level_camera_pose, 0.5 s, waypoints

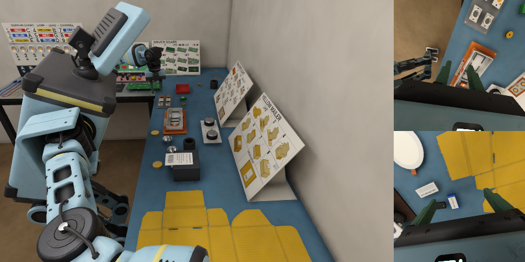R 77 556 106, -1 100 0, 0 0 100, 110. L -227 532 1235, 1 100 1, 97 -1 26, 38. Base. Camera 700, 0 55 84, 100 -1 0
R519639276499600500500500600110 L443633559501600501597499526038 B500500500

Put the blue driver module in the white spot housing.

R519639277499600500500501600110 L443633559501600500597499526038 B504450524
